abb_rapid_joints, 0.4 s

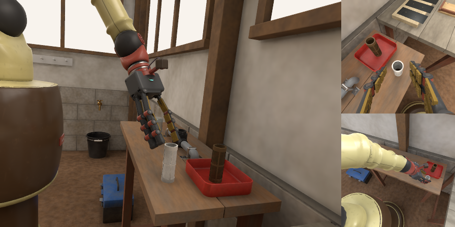R joints 20 -22 85 85 -86 19 -67, 496 -260 112, 35 -47 -81, -79 -61 1, 63. Torso joints 259. Camera 364 -792 270, 25 95 -17, 97 -24 10
MoveAbsJ [19.6,-22.5,84.7,85.2,-85.6,18.9,-67.3], vmax, fine, tool0;
g_MoveTo 63.1;
Set_torso [259.4];

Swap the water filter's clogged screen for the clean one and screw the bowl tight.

MoveAbsJ [20.9,-16.1,87.3,79.5,-97.8,18.0,-55.8], vmax, fine, tool0;
g_MoveTo 53.8;
Set_torso [258.2];
